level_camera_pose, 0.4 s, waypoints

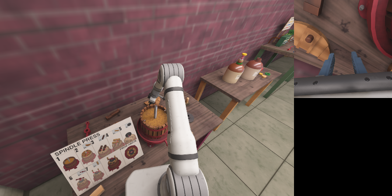R 29 745 703, -25 96 9, -30 1 -95, 38. Base. Camera 833, 0 69 73, 100 0 0
R507686426475596509470501405038 B500500500

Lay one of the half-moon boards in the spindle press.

R521690443476597508470500405038
